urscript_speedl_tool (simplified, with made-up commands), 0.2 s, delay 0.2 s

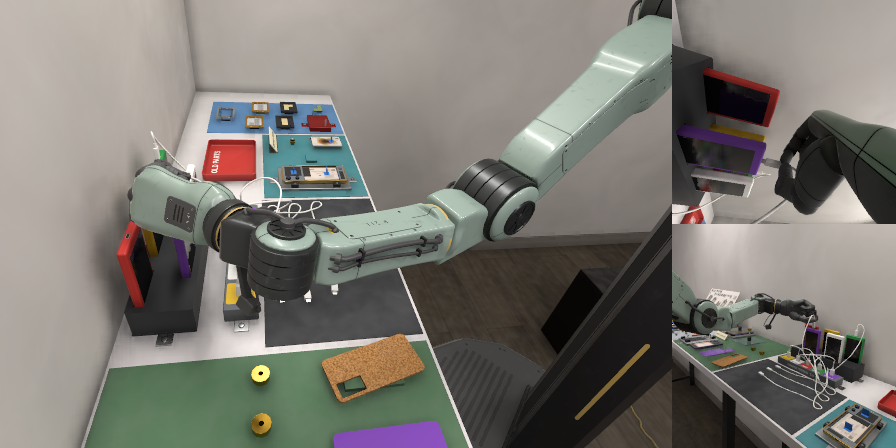R -211 336 490, -26 26 93, -95 -27 -18, 0, tips 20 47 129, 25 62 131, 8 54 76, -14 52 67. Base. Camera 532, 5 61 79, 100 -9 0

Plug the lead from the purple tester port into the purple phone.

speedl(in_tool([0.010, 0.005, 0.007, 0.00, 0.00, 0.00]), a=5)
rq_move(255)
set_thumb([0.000, 0.000, 0.000])
set_index([0.000, 0.000, 0.000])
set_middle([0.000, 0.000, 0.000])
set_ring([0.000, 0.000, 0.000])
set_base([0.000, 0.000, 0.00])
